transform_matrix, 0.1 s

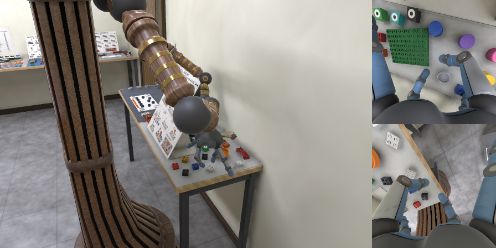R 396 -271 118, 0 0 -100, -96 -27 0, 41, tips 0 -31 179, 146 0 157, 0 30 179, -145 0 159. L 604 211 62, -16 -28 -94, -86 51 0, 41, tips 0 30 179, 146 0 157, 0 -30 179, -148 0 155. Base. Camera -112 -1227 864, 34 82 -45, 92 -38 0
right matrix: 0.272 -0.962 0.001 0.396 -0.962 -0.272 0.001 -0.271 -0.001 -0.001 -1.000 0.118; gripper: 0.041; thumb: 0.000 -0.031 0.179; index: 0.146 0.000 0.157; middle: 0.000 0.030 0.179; ring: -0.145 0.000 0.159
left matrix: -0.486 -0.858 -0.165 0.604 -0.810 0.513 -0.284 0.211 0.328 -0.004 -0.945 0.062; gripper: 0.041; thumb: 0.000 0.030 0.179; index: 0.146 0.000 0.157; middle: 0.000 -0.030 0.179; ring: -0.148 0.000 0.155
base: 0.000 0.000 0.000

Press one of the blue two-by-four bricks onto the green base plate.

right matrix: 0.272 -0.962 0.001 0.396 -0.962 -0.272 0.000 -0.271 0.000 -0.001 -1.000 0.118; gripper: 0.042; middle: 0.000 0.031 0.179; ring: -0.146 0.000 0.158
left matrix: -0.482 -0.859 -0.171 0.588 -0.808 0.512 -0.293 0.200 0.340 -0.003 -0.941 0.061; ring: -0.145 0.001 0.159
